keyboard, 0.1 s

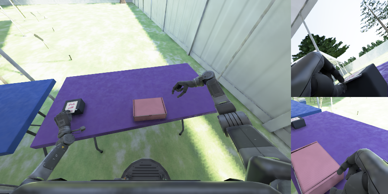R 220 516 474, -48 78 -40, -67 -3 75, 17, tips 15 24 124, 15 70 126, 6 43 74, -9 40 66, -21 39 60. L -558 613 382, -36 50 78, 28 86 -42, 0, tips 15 -39 125, 16 -56 126, 6 -43 74, -10 -40 66, -21 -39 59. Base. Head 0 49. Camera 1453, 0 75 66, 100 0 0

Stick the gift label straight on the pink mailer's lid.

-
